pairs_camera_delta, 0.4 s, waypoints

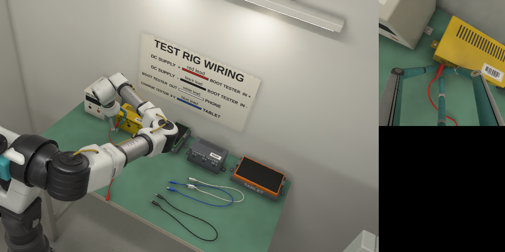R -340 -5 1676, 2 47 88, 86 44 -26, 22, tips 0 -25 199, 10 4 198, -15 9 199. Base. Camera 1233, 16 -72 -68

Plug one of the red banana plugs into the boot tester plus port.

position x=-4 y=+3 z=-2 rotation rx=+21.4 ry=+9.5 rz=-6.9 grip=+14 thumb thumb_x=+0 thumb_y=-1 thumb_z=+0 index index_x=+18 index_y=+10 index_z=+4 middle middle_x=-1 middle_y=+0 middle_z=+0 | base forward=+0 left=+0 turn_left=+0.0
